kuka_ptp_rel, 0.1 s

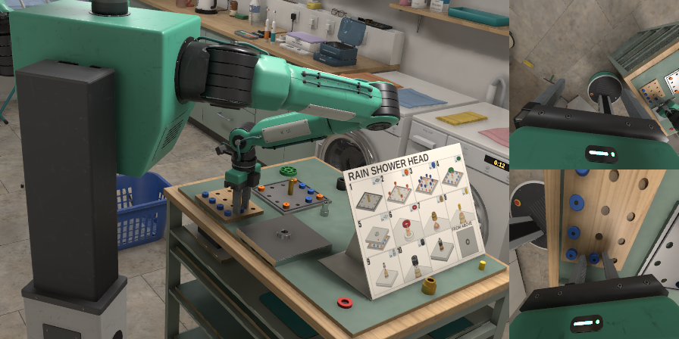R joints 72 48 -113 121 -122 67 10, 402 -206 40, 0 -1 -100, 95 -31 0, 31. L joints 104 50 -92 95 -80 97 -134, 611 294 405, 0 0 -100, 0 -100 0, 110. Torso joints 852. Base. Camera -1070 -595 837, 89 22 -41, 27 -96 7

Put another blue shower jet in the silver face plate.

R: PTP_REL {A1 -0.01, A2 -0.03, A3 0.00, A4 -0.08, A5 0.04, A6 -0.04, A7 -0.06}
R: GRIP(0.0)
L: PTP_REL {A1 -0.01, A2 -0.03, A3 -0.01, A4 -0.05, A5 0.00, A6 0.00, A7 -0.02}
